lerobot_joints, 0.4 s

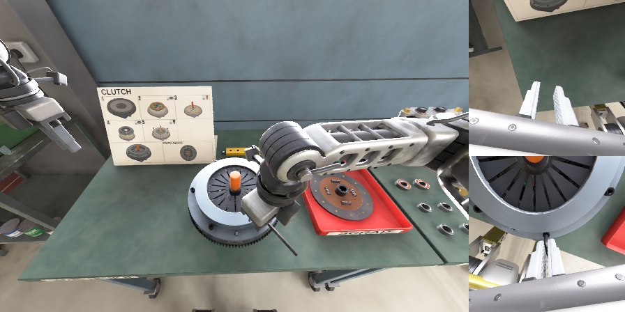R joints 80 30 -85 134 -96 96 66, 266 -69 147, 0 0 -100, 61 -79 0, 5. L joints 85 73 -70 95 -90 105 1, 419 419 233, 0 0 -100, -34 -94 1, 24. Torso joints 467. Base. Head 0 45. Camera 121 0 493, 71 0 -71, 0 -100 0
{"right_j1.pos": 80.4, "right_j2.pos": 29.6, "right_j3.pos": -85.1, "right_j4.pos": 133.9, "right_j5.pos": -95.9, "right_j6.pos": 95.8, "right_j7.pos": 65.8, "right_grip.pos": 5, "left_j1.pos": 84.6, "left_j2.pos": 73.4, "left_j3.pos": -70.1, "left_j4.pos": 94.8, "left_j5.pos": -90.0, "left_j6.pos": 104.9, "left_j7.pos": 1.1, "left_grip.pos": 22, "t1.pos": 467.4, "forward.pos": 0.0, "left.pos": 0.0, "turn_left.pos": 0.0, "pan.pos": 0.1, "tilt.pos": 45.0}

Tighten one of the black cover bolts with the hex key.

{"right_j1.pos": 82.4, "right_j2.pos": 30.5, "right_j3.pos": -87.3, "right_j4.pos": 133.5, "right_j5.pos": -95.5, "right_j6.pos": 93.7, "right_j7.pos": 10.5, "right_grip.pos": 0, "left_j1.pos": 84.5, "left_j2.pos": 73.4, "left_j3.pos": -70.2, "left_j4.pos": 94.9, "left_j5.pos": -90.0, "left_j6.pos": 104.8, "left_j7.pos": 1.1, "left_grip.pos": 22, "t1.pos": 468.3, "forward.pos": 0.0, "left.pos": 0.1, "turn_left.pos": 0.0, "pan.pos": 0.0, "tilt.pos": 45.0}
